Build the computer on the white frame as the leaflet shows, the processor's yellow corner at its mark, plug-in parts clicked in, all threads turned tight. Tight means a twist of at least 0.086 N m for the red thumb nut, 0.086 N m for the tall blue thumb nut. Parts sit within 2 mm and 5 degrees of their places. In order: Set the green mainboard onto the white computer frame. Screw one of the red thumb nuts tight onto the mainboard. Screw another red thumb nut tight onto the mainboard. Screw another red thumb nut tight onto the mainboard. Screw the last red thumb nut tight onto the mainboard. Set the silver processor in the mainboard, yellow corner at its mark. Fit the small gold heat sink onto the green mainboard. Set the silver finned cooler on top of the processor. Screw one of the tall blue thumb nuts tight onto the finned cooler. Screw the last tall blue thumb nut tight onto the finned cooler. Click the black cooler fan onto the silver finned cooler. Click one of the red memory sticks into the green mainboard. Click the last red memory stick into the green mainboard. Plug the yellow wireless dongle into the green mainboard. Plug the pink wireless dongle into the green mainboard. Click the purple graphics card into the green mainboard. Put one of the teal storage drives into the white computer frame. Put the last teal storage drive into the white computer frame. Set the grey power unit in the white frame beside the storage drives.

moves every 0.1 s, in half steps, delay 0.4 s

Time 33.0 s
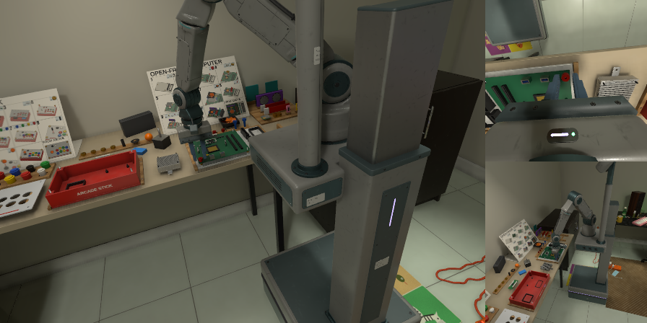C530 R446620473500600500408500460025e488483451

R502502501500390500500e486518519
R503502502500390500500
R503502499500390500500
R504502500500390500500
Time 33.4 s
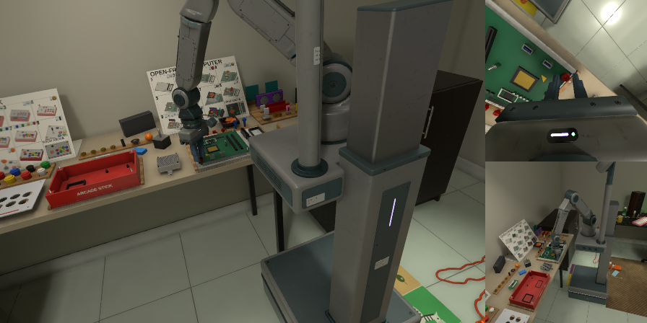C530 R446620473501600500464500407025e490482459

R504500500500390500500
R503500499500390500500
R502502501499390502500
R503502502499390502500e488524528
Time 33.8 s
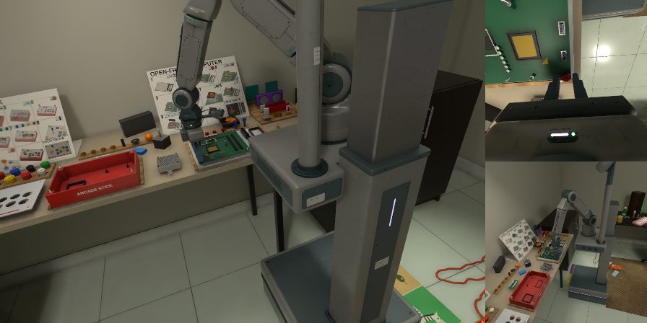C530 R446620472501600499542499409025e491483466

R504502500500390500500
R504500500500388500500
R503502502500388500500
R505502503500390500500
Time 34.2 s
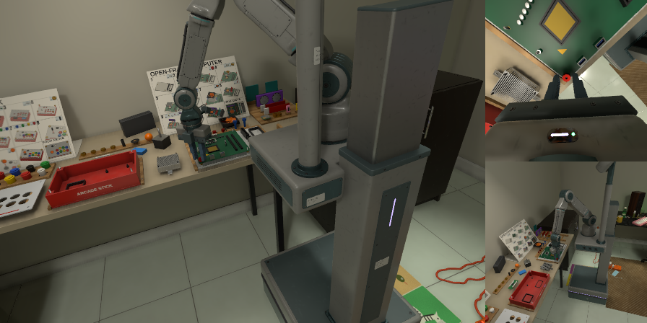C530 R446620472501600500594499467025e494483474

R503502502499390502500
R503502502499390502500
R503502502499390502500
R502502501500390500500
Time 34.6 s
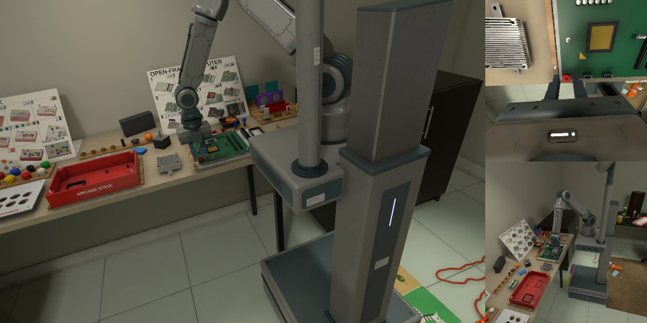C530 R446620472501600500589499545025e496485482

R503502502500390500500e486540534
R502502504499396502500
R503502502499432502500
hold
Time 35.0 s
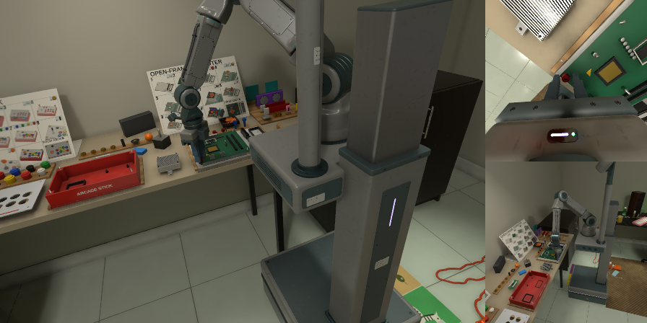C530 R446620472501600500531500595025e499488492

hold
hold
R502502501500500500485
hold
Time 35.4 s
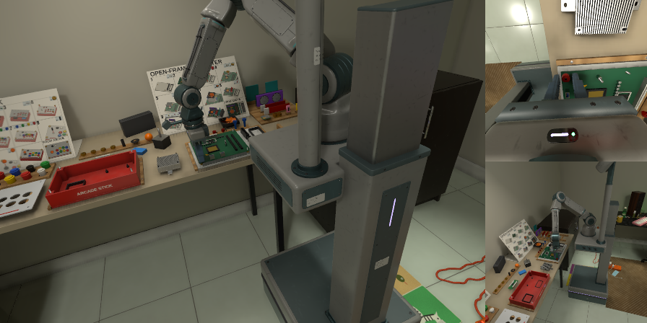C530 R446620473500600499464501593025e501492499

hold
hold
R500502500500500500495
hold
